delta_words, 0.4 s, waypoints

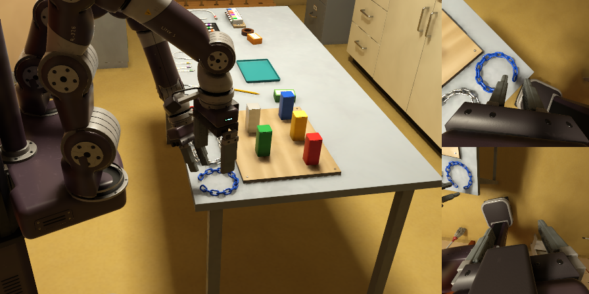R 4 597 869, 0 100 0, 53 0 -85, 94. L -35 826 1147, 36 87 -34, -69 0 -73, 33. Base. Camera 1706, 2 56 83, 100 -3 0

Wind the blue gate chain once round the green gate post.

R right 0 tipaway 0 L right 14 down 62 near 13 tipnear 1
